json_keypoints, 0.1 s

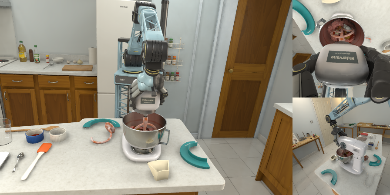R 748 191 308, -41 -10 -91, 23 -97 0, 106, tips 0 -64 176, 30 61 178, 0 65 178, -30 67 178. Camera 1677 272 675, -93 -9 -35, -12 99 6
{"arm": {"points": [797.5, 203.1, 416.1, 733.2, 252.2, 307.3, 762.8, 129.2, 307.8], "thumb": [0.0, -64.3, 175.6], "index": [30.3, 61.1, 178.0], "middle": [0.0, 65.5, 177.9], "ring": [-30.3, 66.7, 178.3]}}

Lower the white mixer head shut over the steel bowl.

{"arm": {"points": [801.6, 202.9, 408.6, 736.7, 244.7, 301.1, 762.7, 136.3, 301.1], "thumb": [0.0, -20.4, 170.2], "index": [30.3, 35.2, 176.1], "middle": [0.0, 38.4, 177.2], "ring": [-30.3, 41.7, 177.7]}}
